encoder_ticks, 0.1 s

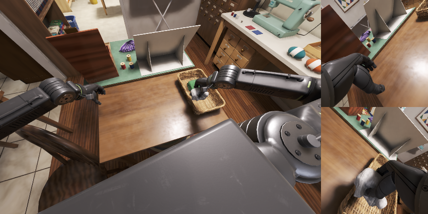R joints 98 102 -119 135 49 -52 53, 366 -370 134, -7 4 -100, 99 -10 -8, 19, tips 13 16 105, 18 48 106, 3 47 106, -11 41 103, -23 42 91. L joints 78 48 -91 108 58 -50 45, 534 109 152, -4 -10 -99, -89 45 -1, 50, tips 13 -8 104, 18 -70 105, 3 -70 105, -10 -71 102, -23 -72 92. Torso joints 714. Base. Head -25 59. Camera 114 -29 608, 46 -21 -86, -42 -91 0
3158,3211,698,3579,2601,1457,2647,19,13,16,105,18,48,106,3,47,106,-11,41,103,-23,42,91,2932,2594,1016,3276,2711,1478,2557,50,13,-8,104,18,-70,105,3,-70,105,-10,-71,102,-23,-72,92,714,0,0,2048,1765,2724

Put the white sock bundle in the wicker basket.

3125,3290,713,3531,2637,1517,2523,4,13,22,104,18,44,105,3,46,105,-11,40,102,-23,42,91,2932,2593,1016,3275,2711,1478,2557,50,13,-8,104,18,-70,105,3,-71,105,-10,-71,102,-24,-73,92,714,0,0,2048,1766,2724
